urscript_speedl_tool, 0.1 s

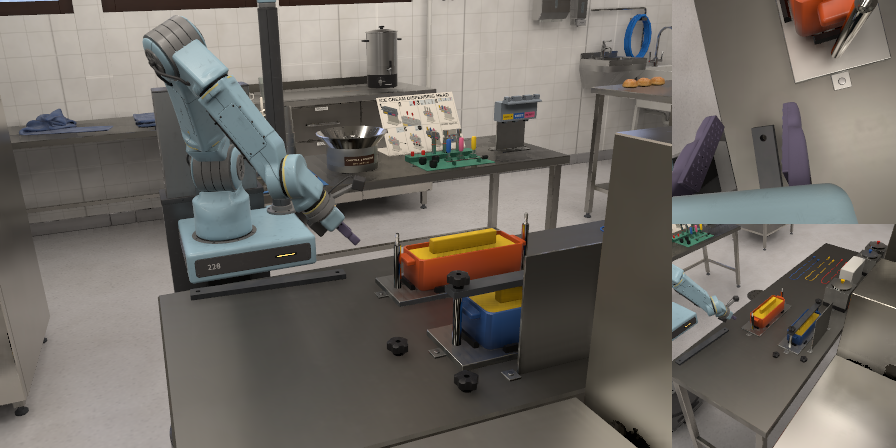R 18 428 1141, 64 75 17, 26 0 -97, 55. Base. Camera 533, -1 33 94, 100 4 0

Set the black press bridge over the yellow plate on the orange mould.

speedl(in_tool([-0.214, -0.065, -0.070, 0.00, 0.00, 0.00]), a=5)
rq_move(59)
set_base([0.000, 0.000, 0.00])
